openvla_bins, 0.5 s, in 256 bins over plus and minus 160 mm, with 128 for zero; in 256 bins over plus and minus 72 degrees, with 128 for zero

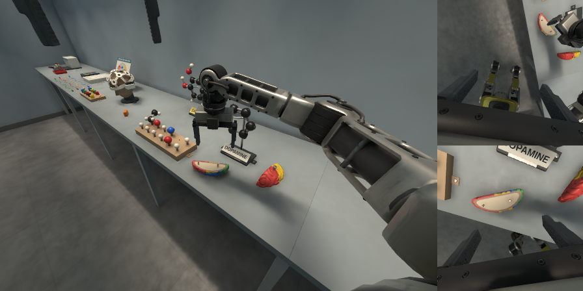R -11 -11 542, 1 81 59, 99 7 -11, 110. L -144 -143 201, 0 80 60, 93 -21 29, 110. Base. Camera 486, 0 -80 -60

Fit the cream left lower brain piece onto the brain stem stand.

107 164 177 127 130 130 255 128 128 128 128 128 128 255 128 128 128
